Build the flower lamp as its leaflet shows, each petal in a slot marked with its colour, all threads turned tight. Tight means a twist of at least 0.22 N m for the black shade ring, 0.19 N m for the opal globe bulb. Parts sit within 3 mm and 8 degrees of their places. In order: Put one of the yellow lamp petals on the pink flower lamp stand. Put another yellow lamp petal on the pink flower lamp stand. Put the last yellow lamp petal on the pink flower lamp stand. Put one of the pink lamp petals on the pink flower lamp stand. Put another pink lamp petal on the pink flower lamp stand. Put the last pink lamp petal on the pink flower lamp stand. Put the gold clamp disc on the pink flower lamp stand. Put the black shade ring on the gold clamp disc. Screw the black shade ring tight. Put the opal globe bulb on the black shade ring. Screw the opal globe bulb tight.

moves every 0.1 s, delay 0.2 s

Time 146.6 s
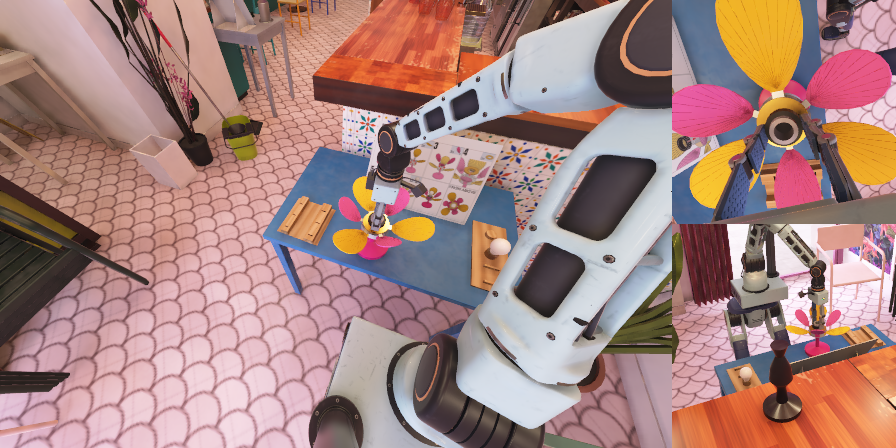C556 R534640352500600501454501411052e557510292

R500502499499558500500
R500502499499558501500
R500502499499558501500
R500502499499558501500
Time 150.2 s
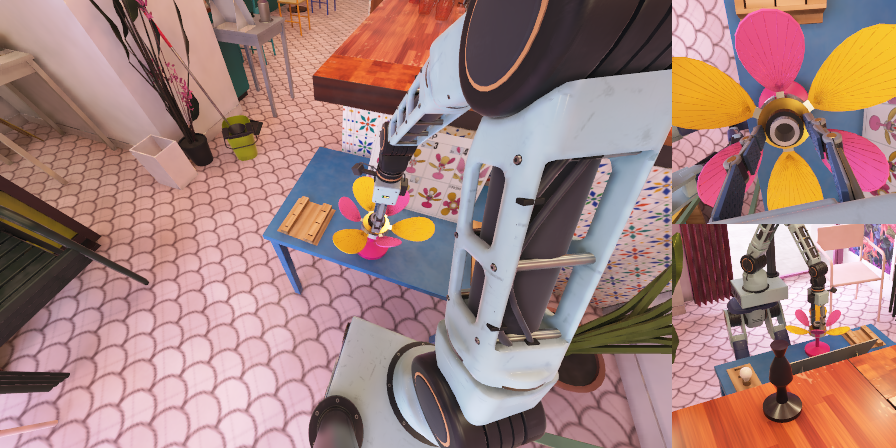C556 R534641352500600500510500600061e532508290

R500500500500441500500
R500500500500443500500
R500500500500443500500
R500500500500442500500
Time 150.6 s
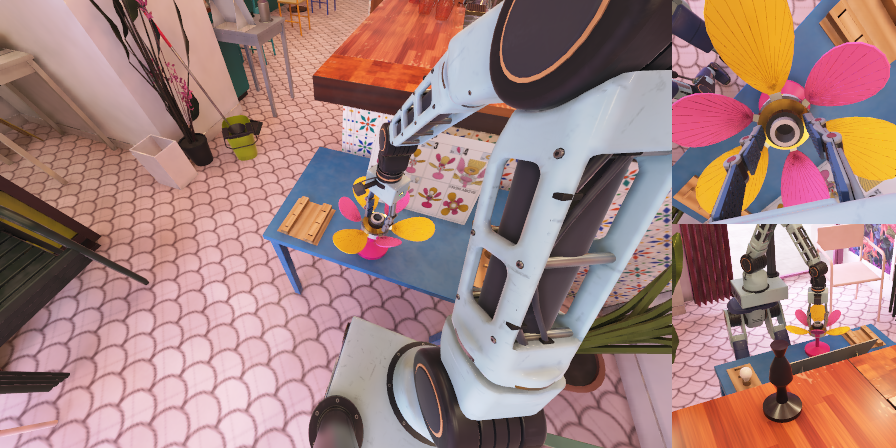C556 R534641352501600500429501570061e538508290

R500500500500442500500
R500500500500442500500
R500500500500441500500
R500500500500442500500
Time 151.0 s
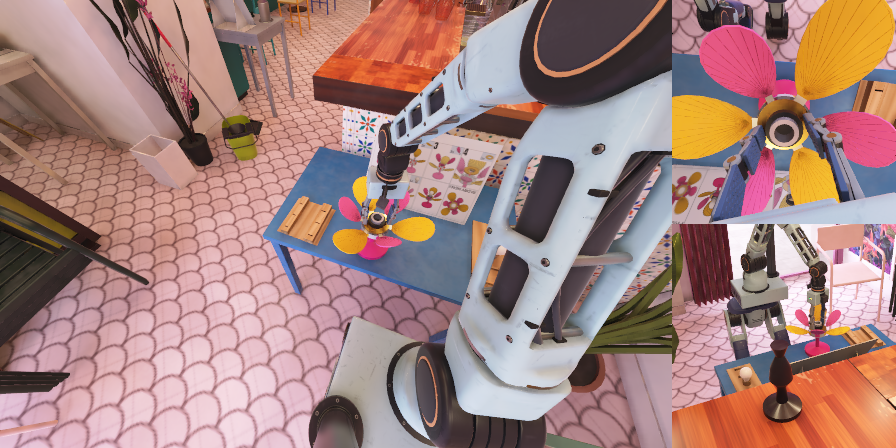C556 R534641352501600500400501491061e544508291

R500499500500442500500
R500499500500442500500
R500500500500441500500
R500500500500441500500
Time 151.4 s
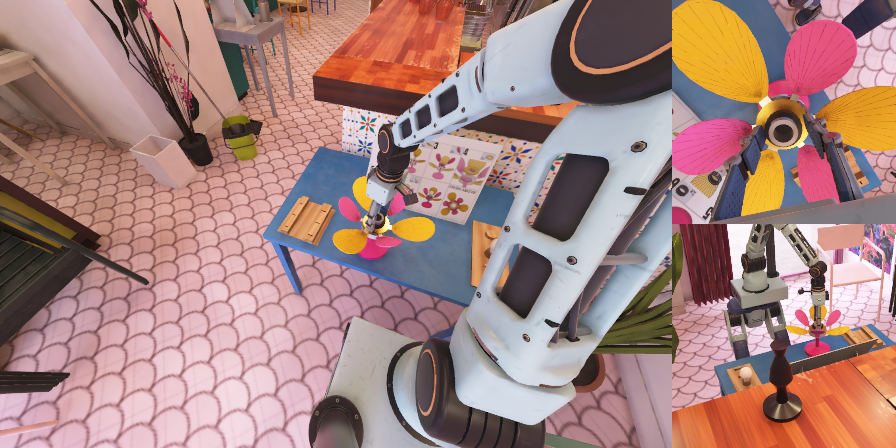C556 R534640352500600500442500418061e550509291

R500500500500443500500
R500500500501441501500
R500500500500442501500
R500500500500442500500
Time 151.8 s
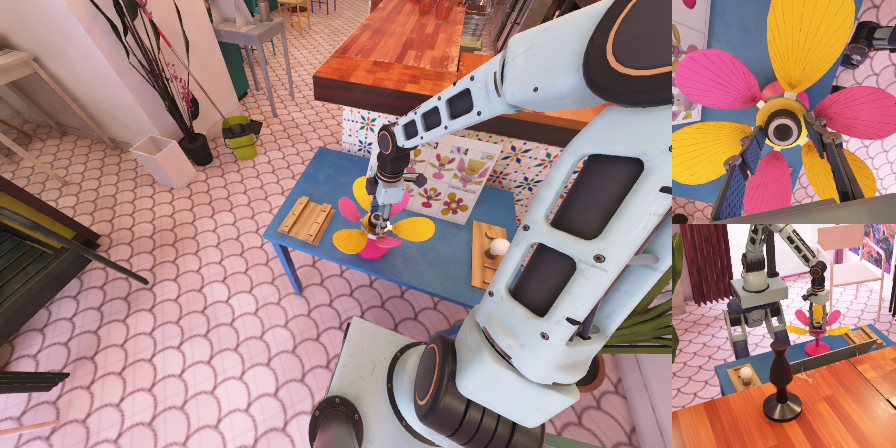C556 R534640352500600500526500404061e557511292

R500500501501442500500
R500500500501442500500
R500500499500443500500e528514505
R500500500500442500500
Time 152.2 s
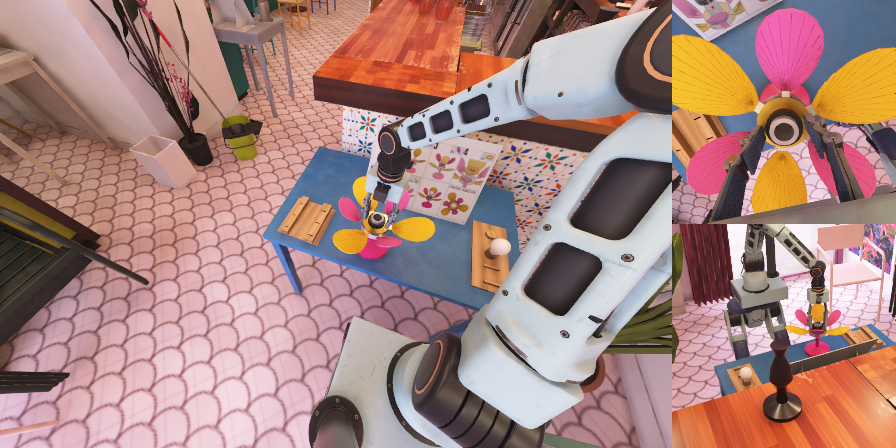C556 R534640352500600500591500459061e566514293

R501500501500457500500
R500500501500482500500
R499500500500496500500
R500500500
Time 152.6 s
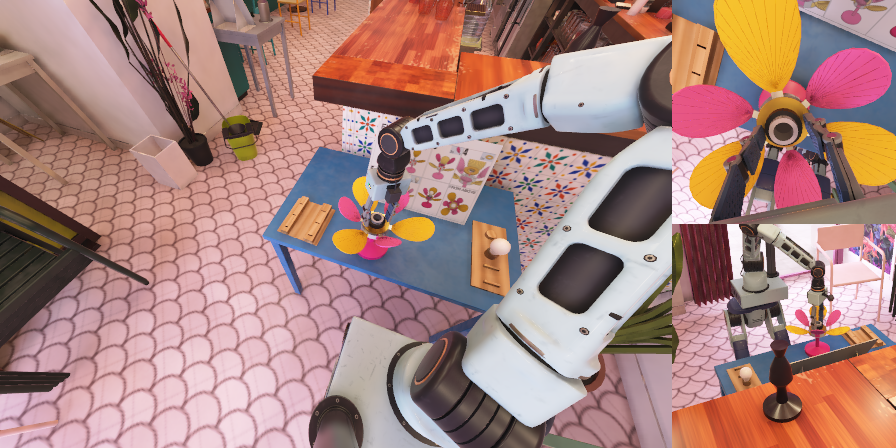C556 R533640352500600499596500528061e576519295

R500500500500500500484
hold
hold
hold
hold
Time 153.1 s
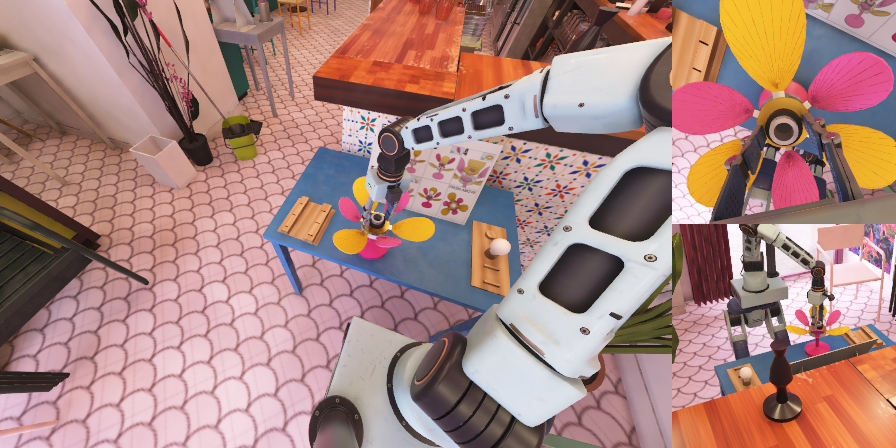C556 R534640352500600499596500529055e576519295

R500500500500516500500
R500501500500539500500
R500501500500553500500
R500501500500558500500
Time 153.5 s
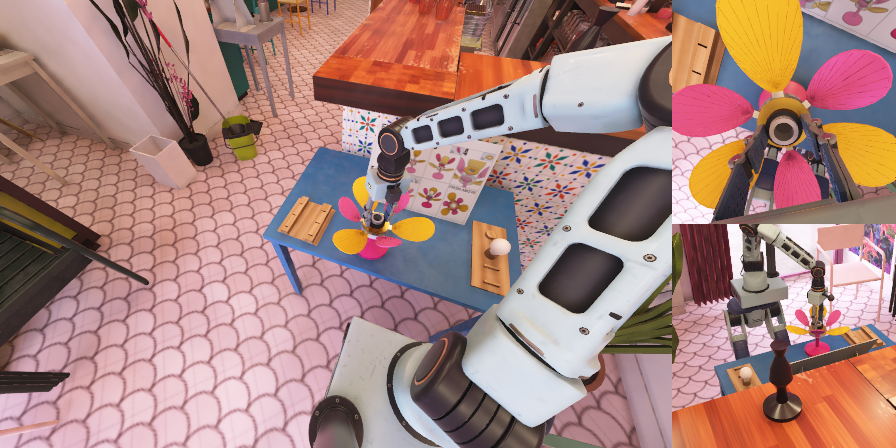C556 R533640352500600500599500513053e573518295

R500501500500558500500
R501501500500558500500
R501501499500558500500
R501501499499558500500
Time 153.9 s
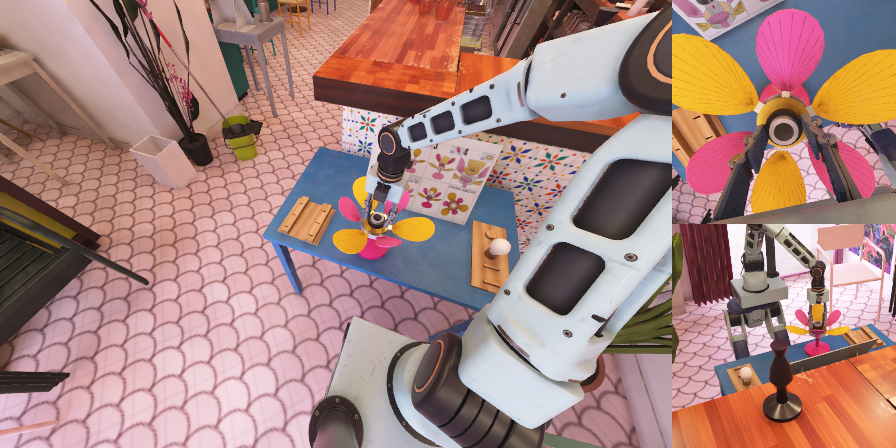C556 R534640352500600500581500441053e566514293

R501501499499558500500
R501501499500559500500
R501501499499558500500
R501501499499558500500
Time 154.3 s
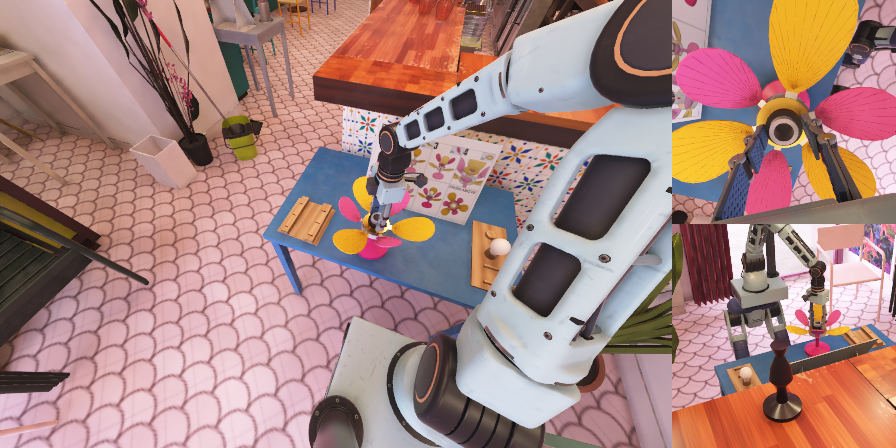C556 R534640352499600500506500400053e558511292

R501501499499559500500
R501501499499559500500
R500502499499558500500
R500502498499558501500
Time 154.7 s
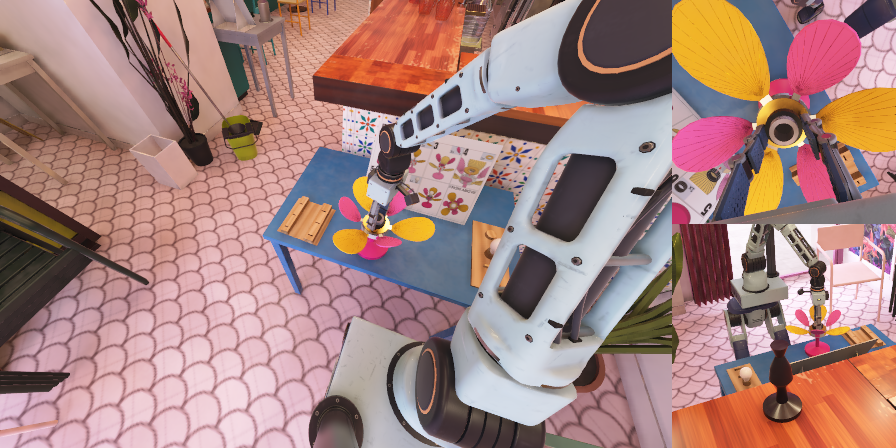C556 R534640352500600501428501431052e550509291

R500502498499558501500
R500502498499558501500
R500502498499558501500
R500502499499557501500
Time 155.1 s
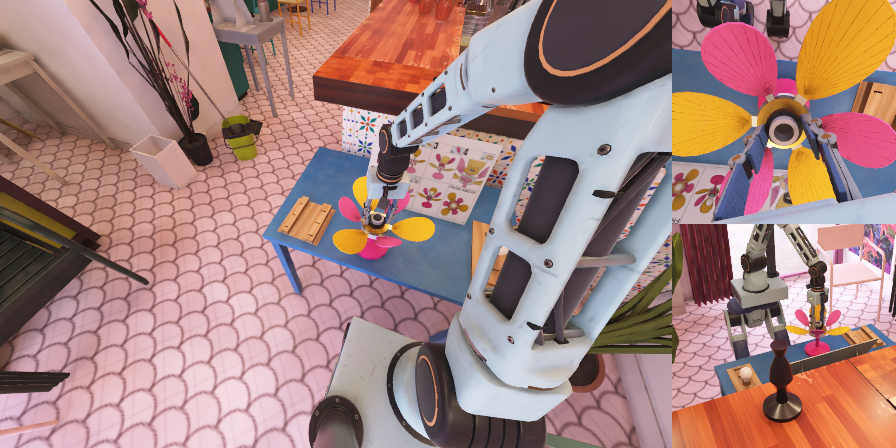C556 R534640352501600501401500511053e543508290

R500502499499558501500
R500502499499558500500
R499502499499559500500
R499502499499559500500
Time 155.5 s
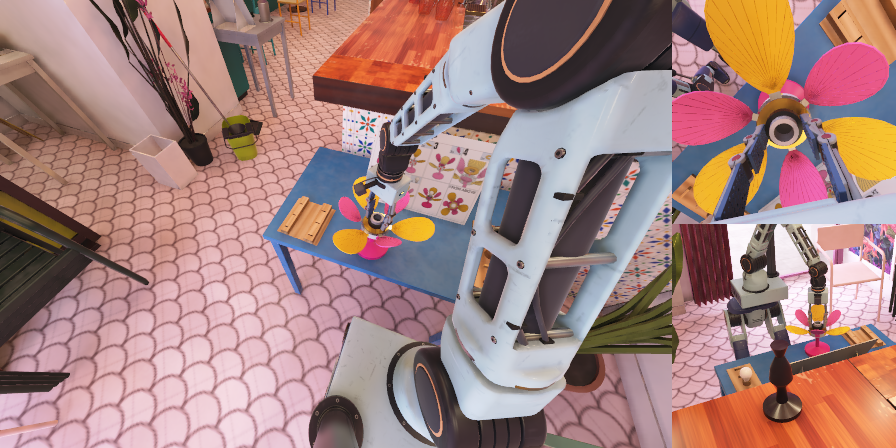C556 R534641352500600500444500583052e538508290

R500502499499558500500
R500502499499559500500
R500502499499559500500
R500502499499558500500
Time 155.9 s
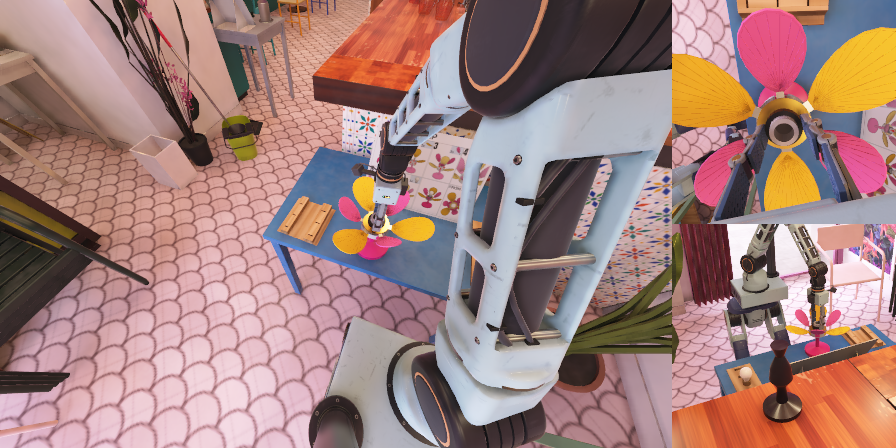C556 R534641352500600500528500596052e532508290

R500502499499559500500
R500502499499558501500
R500502500499542501500
R500502500499520500500
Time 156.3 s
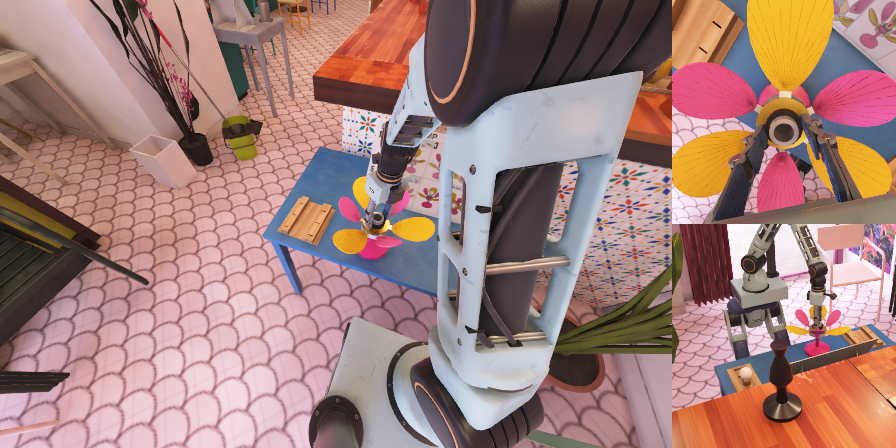C556 R534641352500600500592500539052e525509289

hold
hold
R500502499500499500510
R500502499500499500508
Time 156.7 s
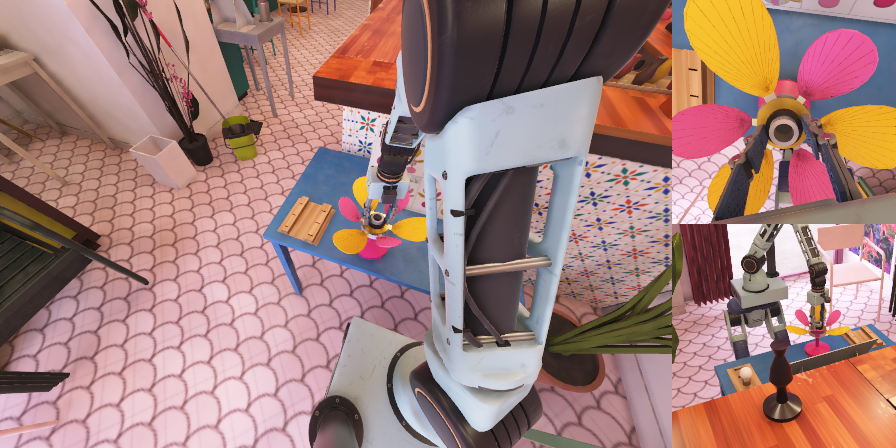C556 R534641352500600500600500501052e522510290

hold
hold
hold
R500500500500484500500
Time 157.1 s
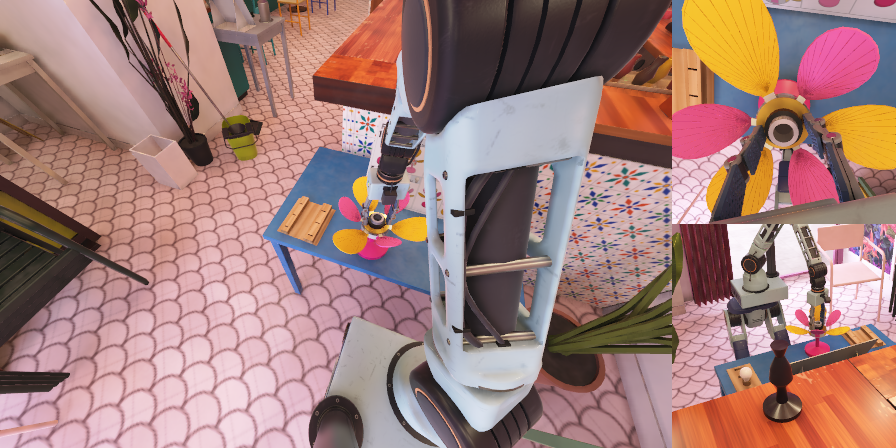C556 R534641352500600500600500501061e522510289

R500500500500461500500
R500500501500446500500
R500499501500443500500
R500500500501442500500
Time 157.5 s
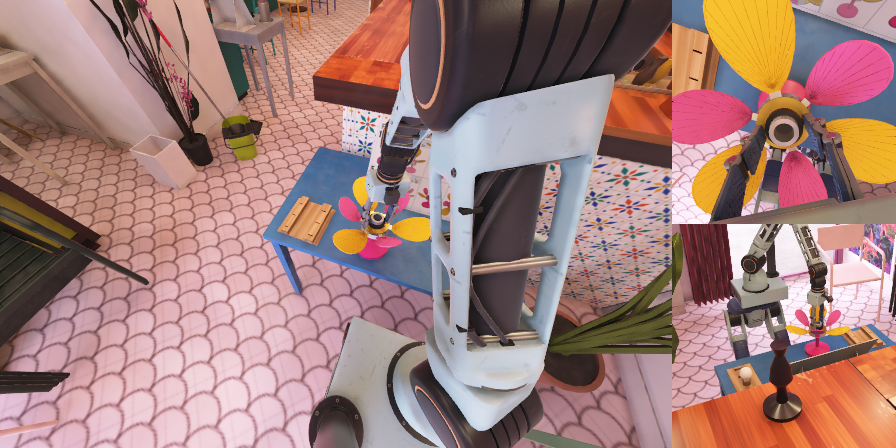C556 R534641352500600500596500528061e524510290

R500500500501442500500
R500500500500442500500
R500499500500442500500
R500500500500441500500
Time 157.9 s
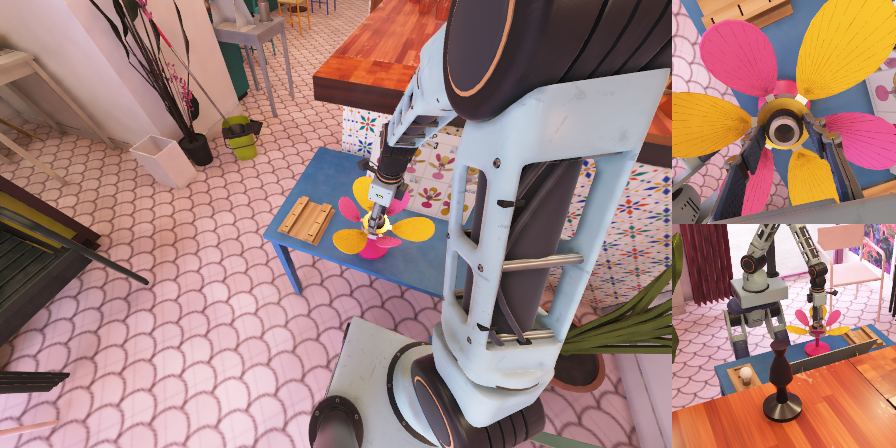C556 R534641352500600500541500591061e530509290

R500500500500441500500
R500500500500442500500
R500500500500441500500
R500500500500442500500
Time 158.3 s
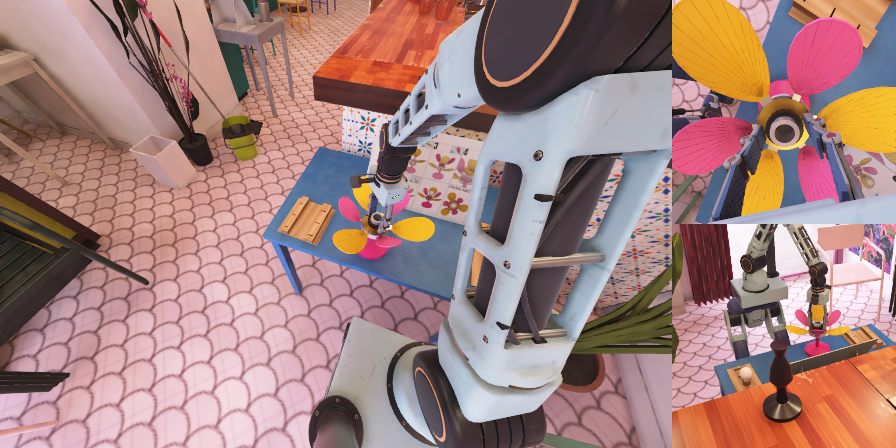C556 R534641352501600500456500590061e536508290

R500500500500441500500
R500500500500441500500
R500500499500441500500
R500500500500441500500
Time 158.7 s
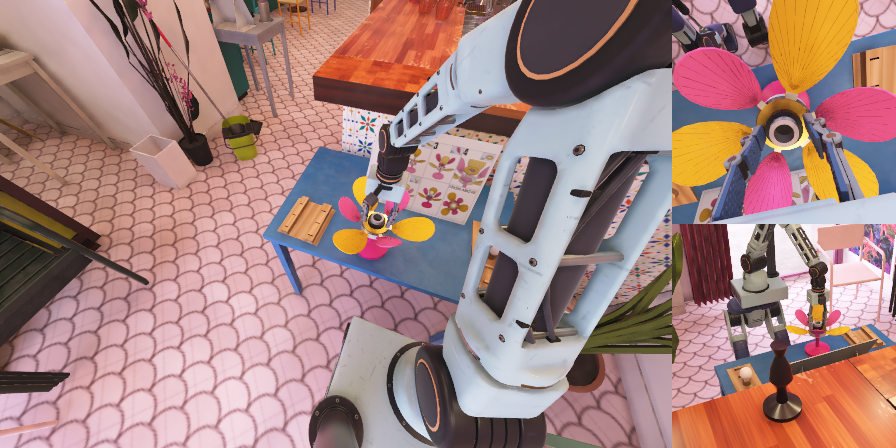C556 R534641352501600500403501524061e542508291

R500500500500442500500
R500500500500442500500
R500500500500442500500
R500500500500443500500
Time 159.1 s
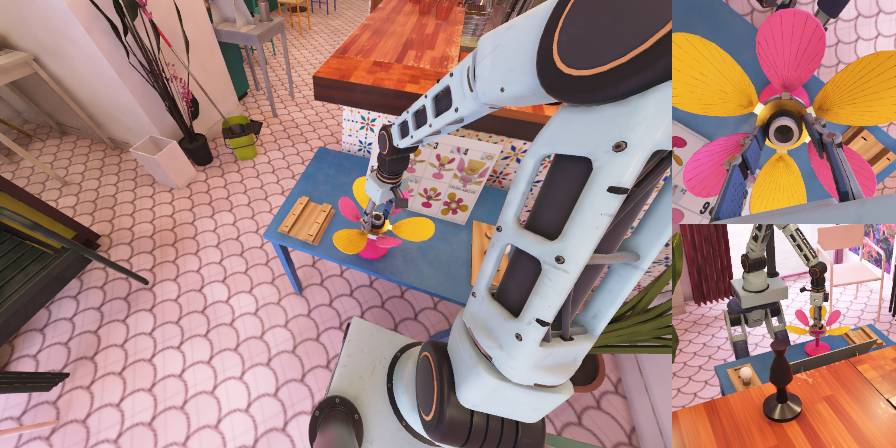C556 R534641352500600500427500432061e550509292

R500500500501442500500
R500500500501442500500
R500500500500441500500
R500500500500442500500
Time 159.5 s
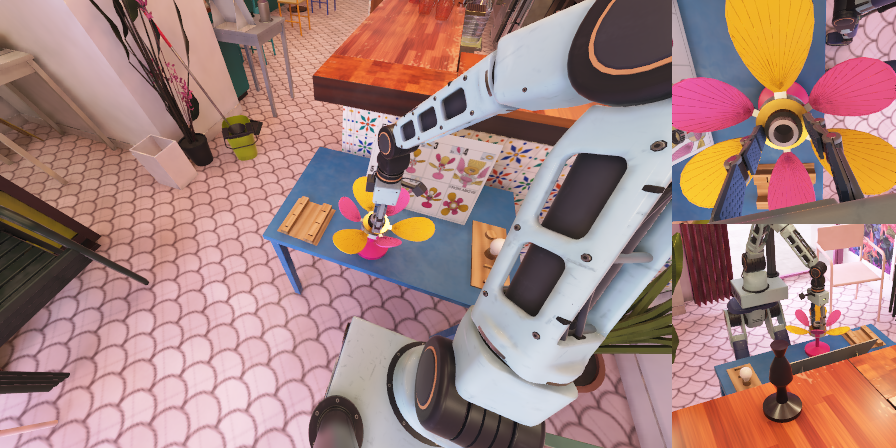C556 R534641352500600501505501400061e557511292

R500500500500443500500e523508503
R500500499500441500500
R500500501500442500500
R500500500500443500500
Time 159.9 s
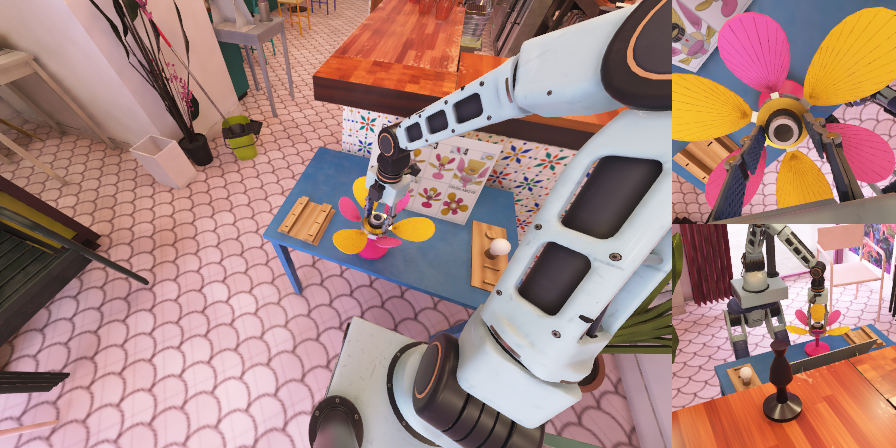C556 R534641352500600500573500431061e564513293

R500500500500443500500
R500500500501458500500
R500500500500480500500
R500500500500496500500
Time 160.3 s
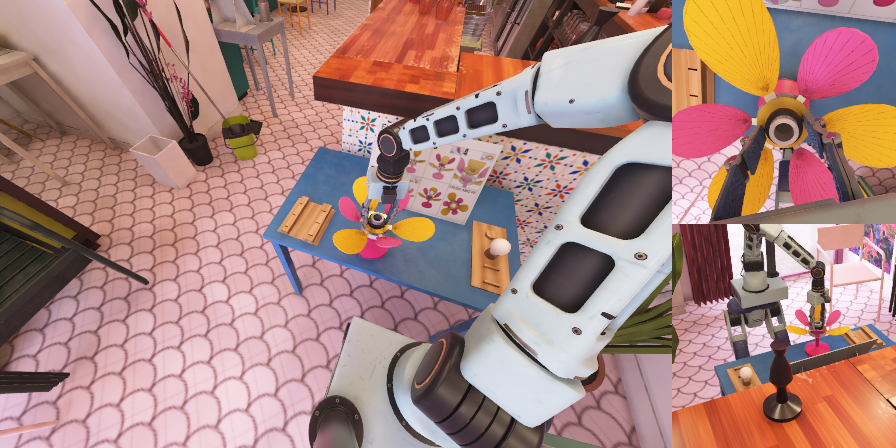C556 R533641352500600499599500511061e573518295

hold
R500500500500500500484
hold
hold
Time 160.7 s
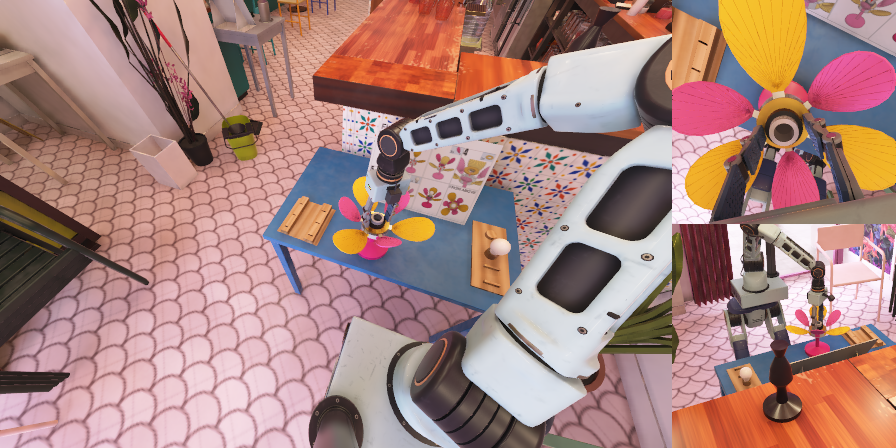C556 R534641352500600500596500529061e575519295

hold
hold
R500501500500515500500
R500501500500537500500
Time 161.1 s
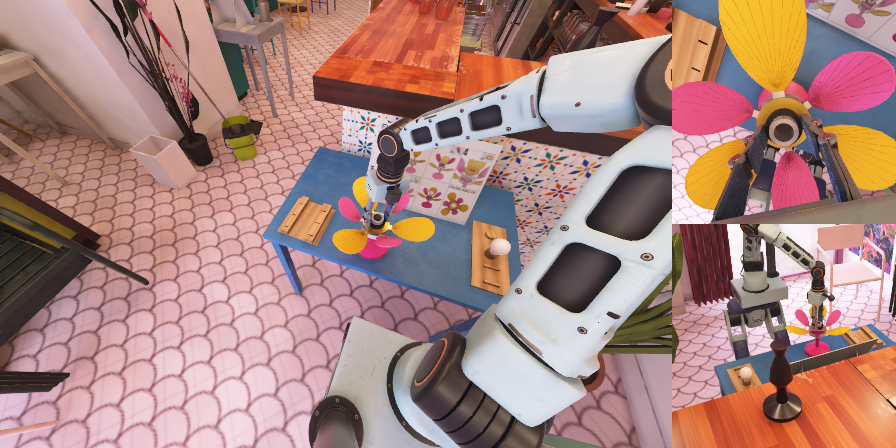C556 R534641352500600500596500529053e575519295

R500501500500551501500
R500501500500554501500
R500501500500554500500
R500501500499556500500
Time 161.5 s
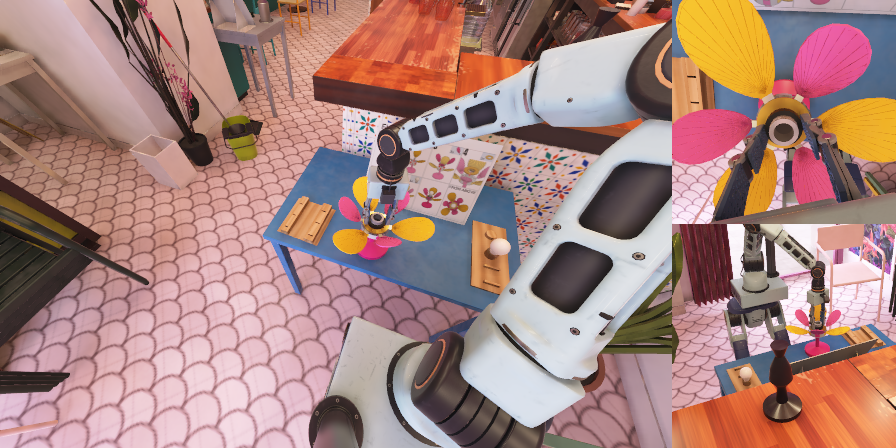C556 R534641352500600500599500483053e570516294

R500501500499555500500
R500501500500555500500
R500501500500555500500
R500501500500555500500
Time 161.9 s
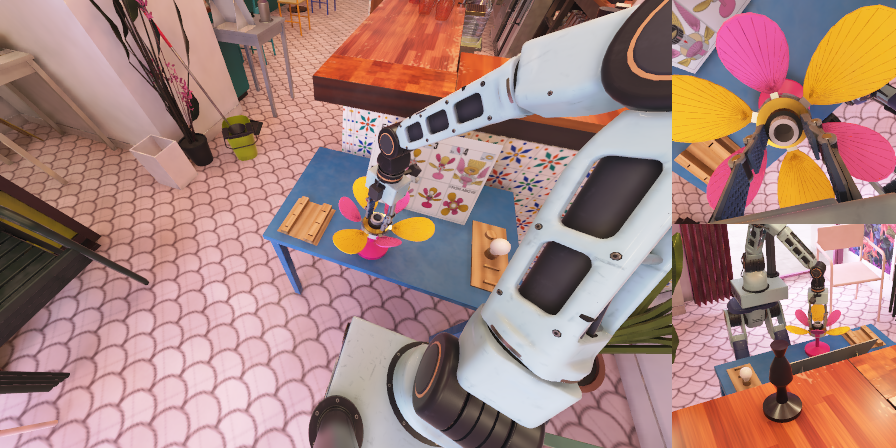C556 R533641352499600500555500417053e562512293

R500502500499555500500
R500502499499555500500
R500502499499554500500
R500502499499554500500
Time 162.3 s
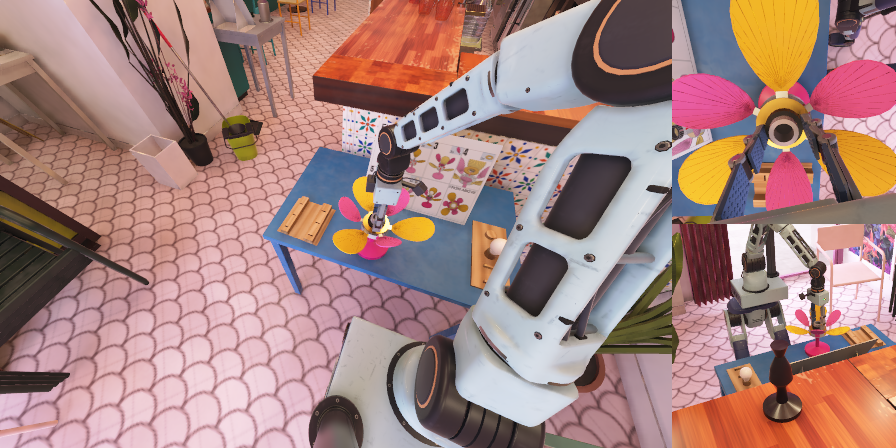C556 R534641352500600501476500403053e554510292

R500502499499555500500
R500502499499554500500
R500502499499554501500
R500502499499555501500
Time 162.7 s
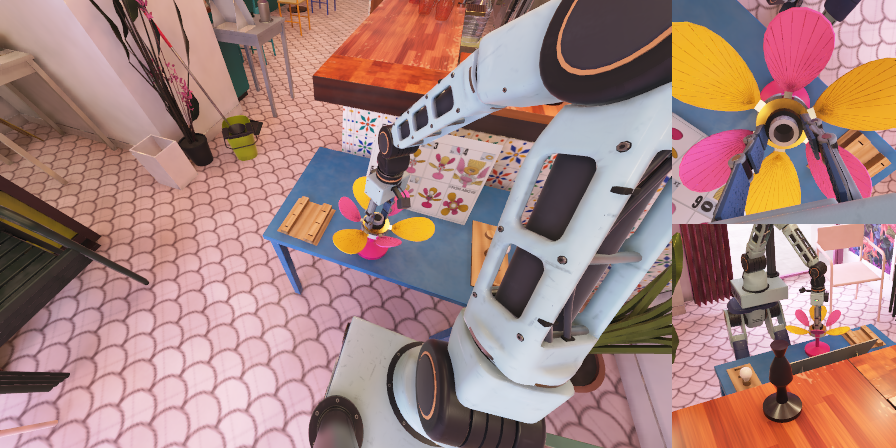C556 R534641352500600501412501452053e547509291

R500502499499555501500
R500502499499556501500
R500502499499556501500
R500502499500554500500
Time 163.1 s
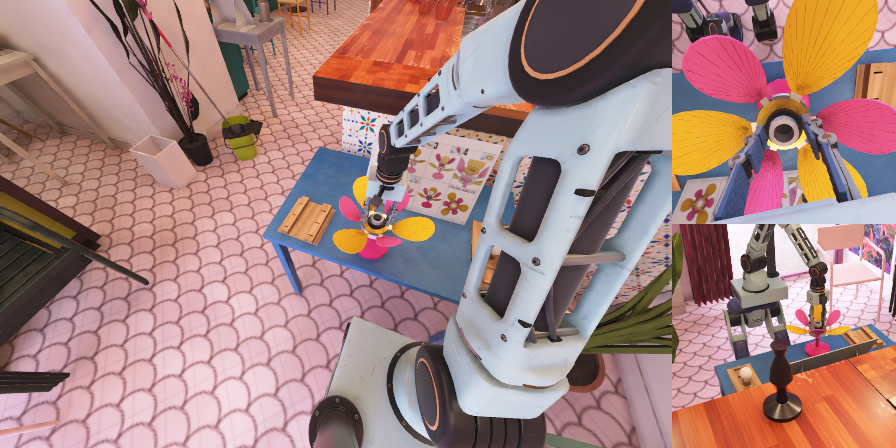C556 R534641352501600500405500530053e541508291

R499502499500554500500
R499502499500555500500
R499502499499555500500
R499502499499555501500
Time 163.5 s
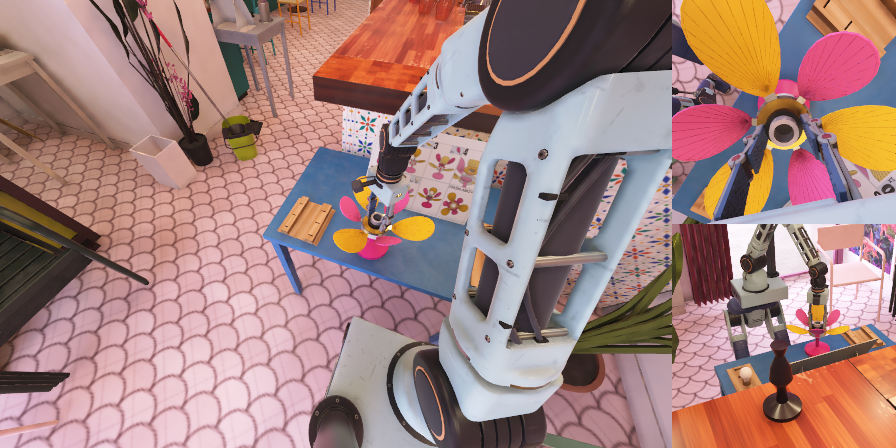C556 R534641352500600500458500591053e536508291

R499502499500546500500
R499502499499531500500
R499502499499523500500
R499502499499520500500
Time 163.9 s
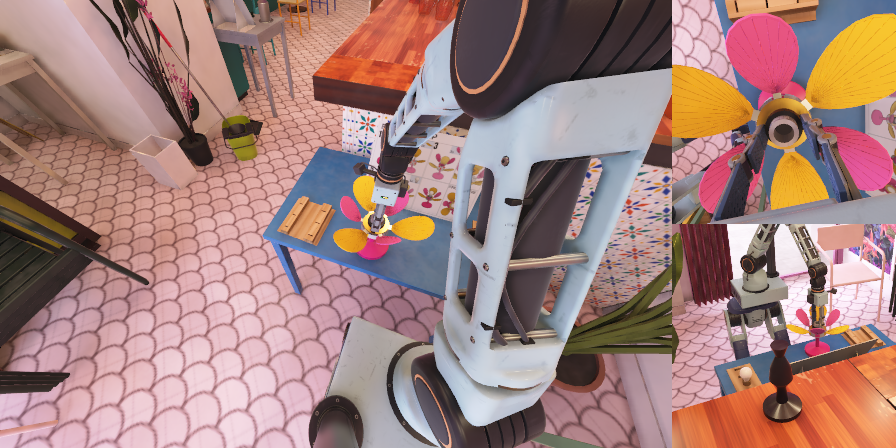C556 R534641352500600500534500594053e530509290

R499502499499520500500
R499502500499520500500
R499502500500515501500
R499502500500506501500
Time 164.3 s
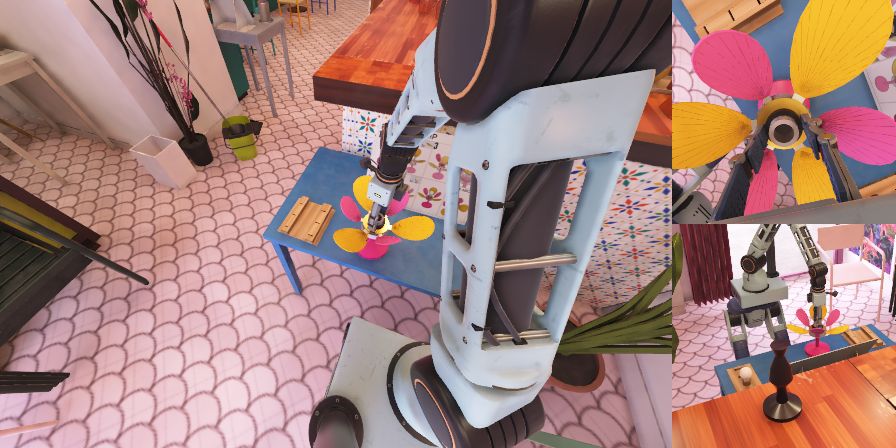C556 R534641352500600500561500579053e528509290

hold
R500502499499501500500
hold
R500502499499501500510
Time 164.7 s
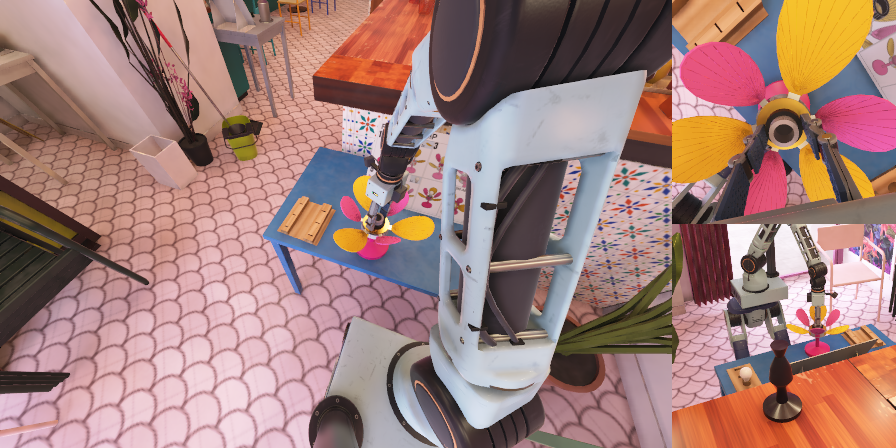C556 R534641352500600500571500570053e527509290

hold
hold
hold
hold
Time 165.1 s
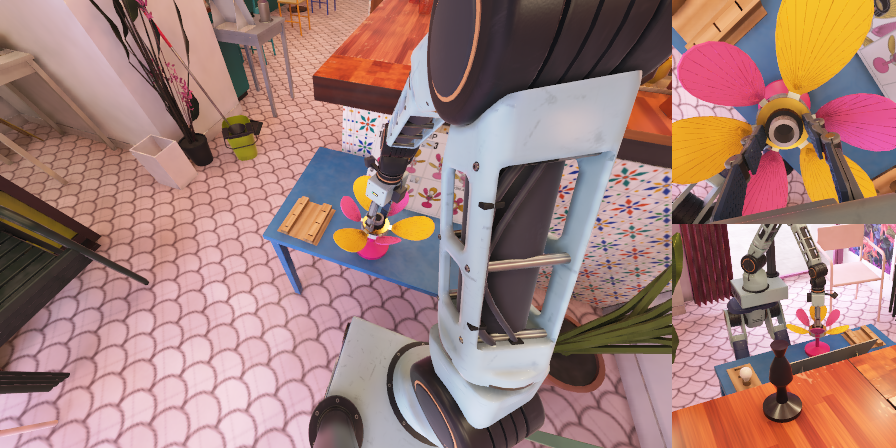C556 R534642352500600500572500569063e527509290

hold
R500493500
R501484500
R508471497
R517464493501499500500
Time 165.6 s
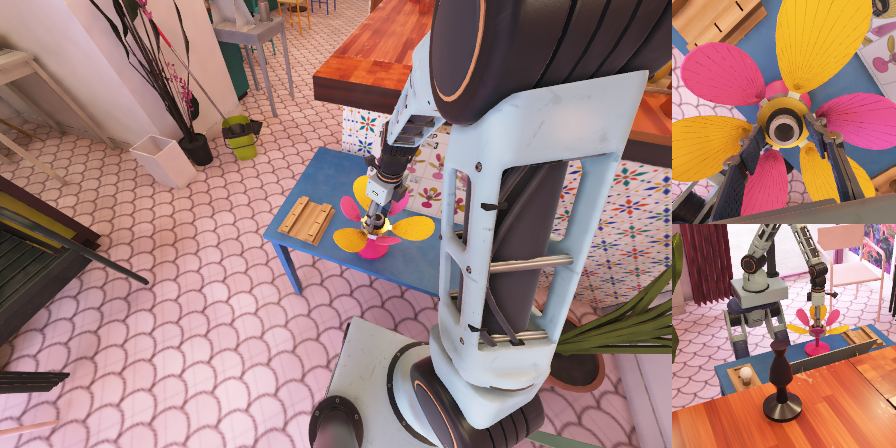C556 R534640352500600499572500569063e527509290

R534468486503496498500
R549479480506492496500
R556488477508488495500
R558493477509483493500
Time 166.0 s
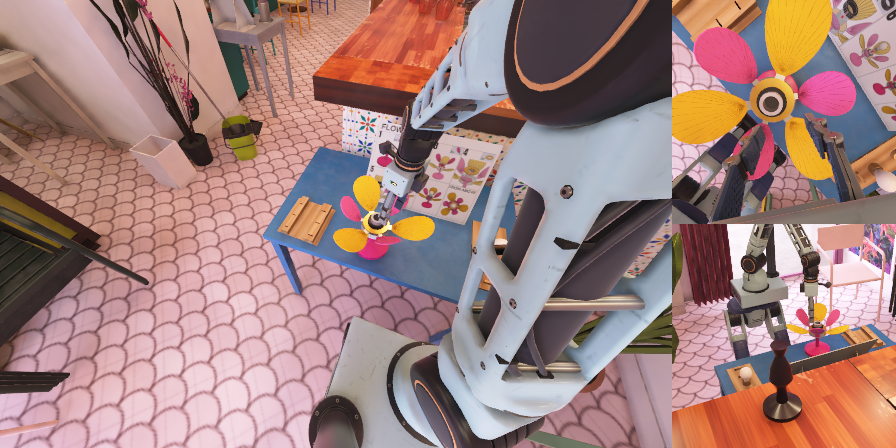C556 R545627347502600503569496572063e532503279

R561498479509477491500
R561503483508472489500
R558508488504469489500
R552510493500468490503
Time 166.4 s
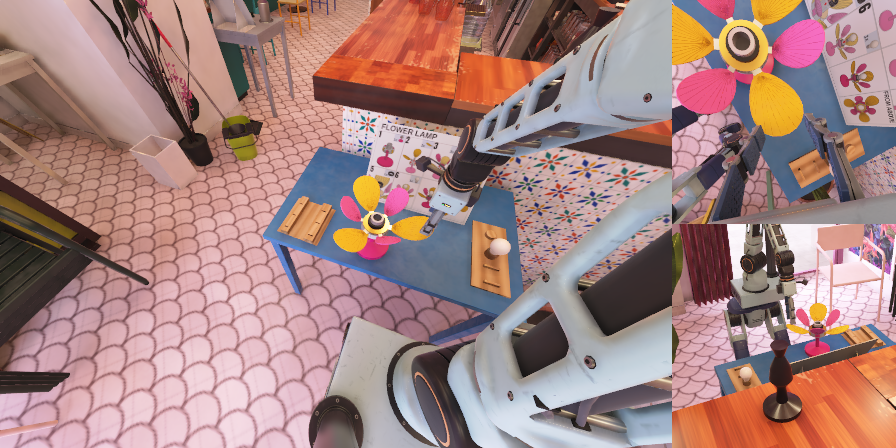C556 R573625337509597520539477589063e543498262

R550513496497466491500
R546514498495465491500
R545516499494463491500
R544517500493460492500
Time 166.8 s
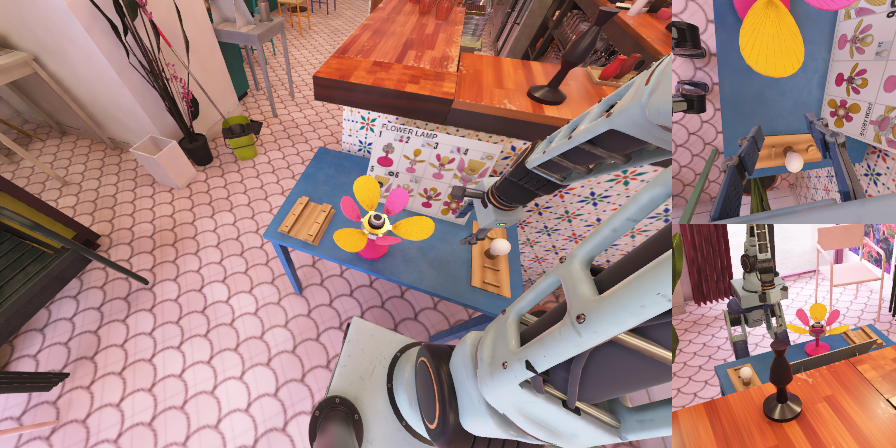C556 R592629334511597523495477597066e547499266

R543518501492458492500
R542518502492457493500
R539518503492457494500
R538518503492457495500
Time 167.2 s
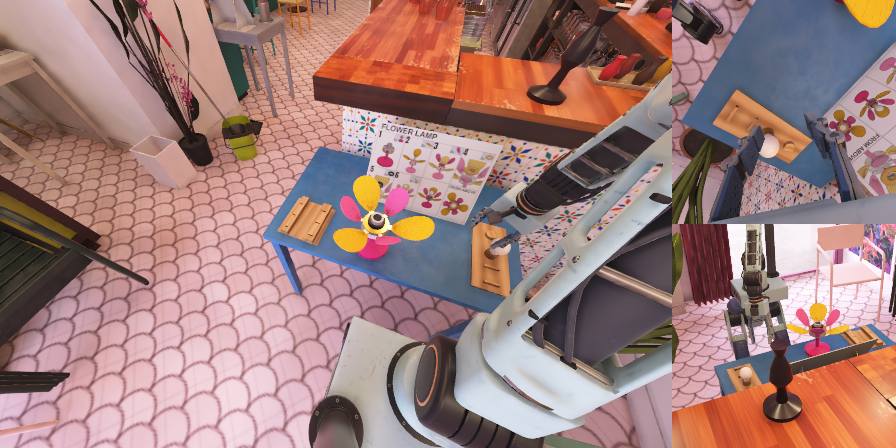C556 R611637334509598518438491578066e558504278

R537518503492456497503
R534517504492457498500
R532516504492458499500
R527514504494464500500
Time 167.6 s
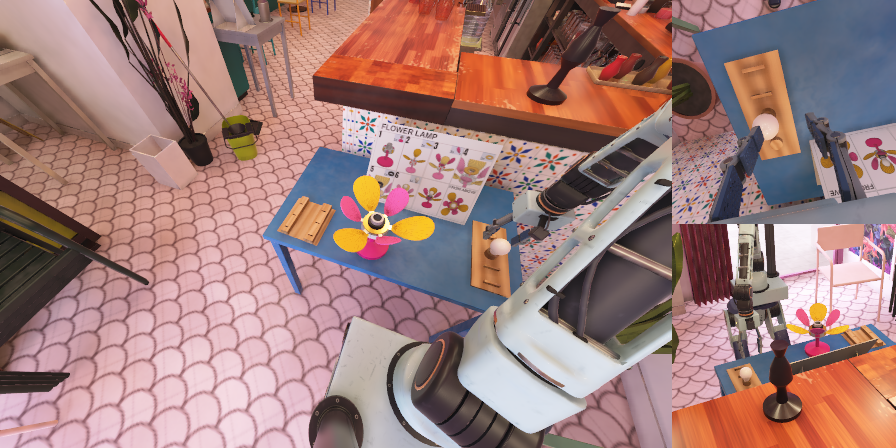C556 R627644335504599509403502524069e574513286

R522512502495470501500
R514508501497480500500
R508504501498488500500
R503501501
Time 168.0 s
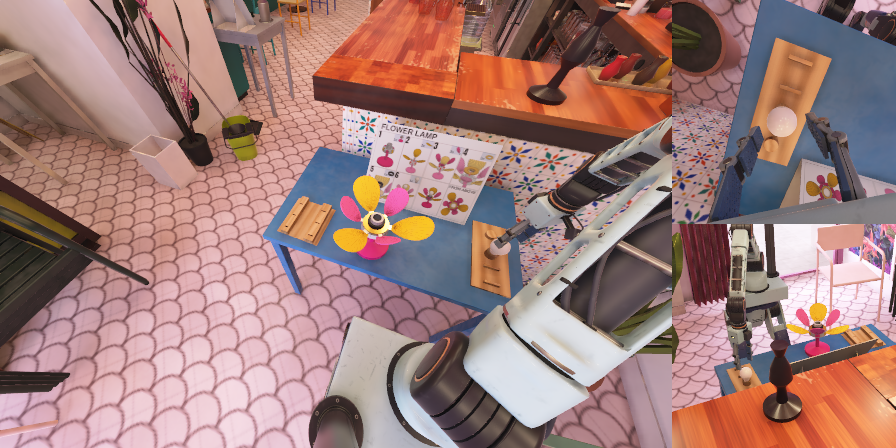C556 R638650336500600501404500474069e587523291

hold
R500500500
hold
R500502501
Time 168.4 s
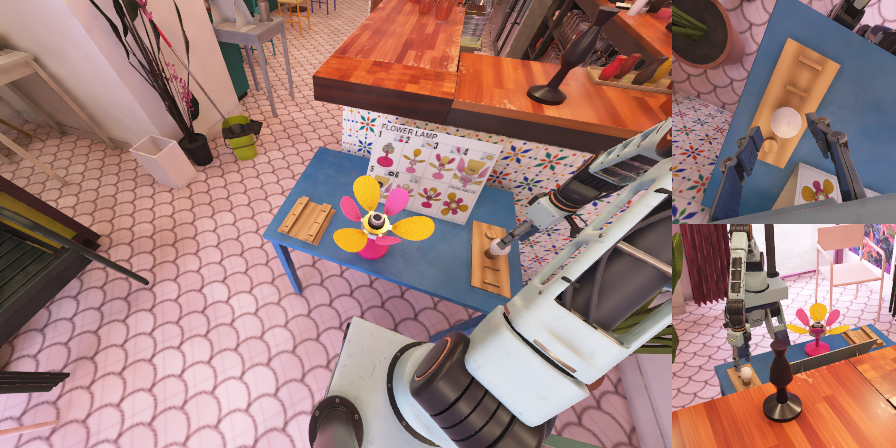C556 R640651337500600499406499467069e589525292

R499507502
R498514503501501499500
R497523503
R498527503
